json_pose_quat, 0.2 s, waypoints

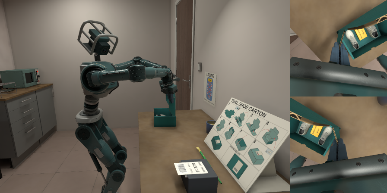R 536 -137 198, 21 16 -96, 62 -79 1, 2. L 559 115 198, 18 -20 -96, -76 -65 -1, 2. Base. Camera 296 -1334 507, 5 97 -22, 100 -6 -3
{"right": {"position": [0.536, -0.137, 0.198], "rotation": [0.039, -0.937, -0.324, -0.127], "gripper": 0.002}, "left": {"position": [0.559, 0.115, 0.198], "rotation": [0.054, 0.900, -0.414, 0.124], "gripper": 0.002}, "base": [0.000, 0.000, 0.000]}

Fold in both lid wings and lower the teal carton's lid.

{"right": {"position": [0.526, -0.122, 0.197], "rotation": [0.016, -0.976, -0.162, -0.143], "gripper": 0.000}, "left": {"position": [0.547, 0.104, 0.196], "rotation": [0.032, 0.956, -0.257, 0.139], "gripper": 0.000}}
